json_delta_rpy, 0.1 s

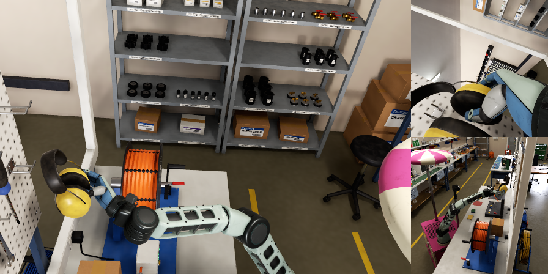R 787 479 609, 53 75 41, 82 -57 -3, 45, tips 13 7 105, 18 64 106, 3 65 105, -11 65 102, -23 60 92. Camera 96 802 1377, 49 -60 -63, -72 -68 10

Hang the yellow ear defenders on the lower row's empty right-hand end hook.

{"arm": {"position": {"x": 8.2, "y": 8.7, "z": -1.2}, "rotation": {"roll": 0.3, "pitch": -0.2, "yaw": -0.5}, "grip": 0.38}}
